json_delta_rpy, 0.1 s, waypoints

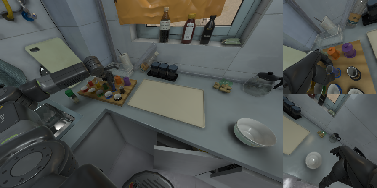R 443 -255 1054, 0 0 -100, 100 0 0, 96, tips 15 -12 123, 21 106 124, 4 106 125, -13 107 122, -28 104 102. L 461 513 879, 1 -1 -100, -77 -64 0, 24, tips 15 -29 124, 24 -67 125, 6 -68 125, -10 -43 56, -22 -42 51. Base. Head 32 37. Camera 145 46 1273, 58 42 -70, 52 -85 -8

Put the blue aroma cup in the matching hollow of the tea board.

{"right": {"position": {"x": 0.1, "y": -0.4, "z": -0.1}}, "left": {"position": {"x": -1.1, "y": -0.4, "z": -6.3}, "grip": 0.10, "thumb": {"thumb_x": 0.9, "thumb_y": -10.7, "thumb_z": -2.9}, "index": {"index_x": -1.0, "index_y": 4.3, "index_z": -1.0}, "middle": {"middle_x": -0.4, "middle_y": 3.8, "middle_z": -0.9}, "ring": {"ring_x": -0.1, "ring_y": -0.2, "ring_z": -0.1}, "little": {"little_x": 0.7, "little_y": 0.8, "little_z": 0.7}}, "base": {"forward": 0.1, "left": 0.2, "turn_left": 0.0}, "head": {"pan": -0.5, "tilt": 0.0}}
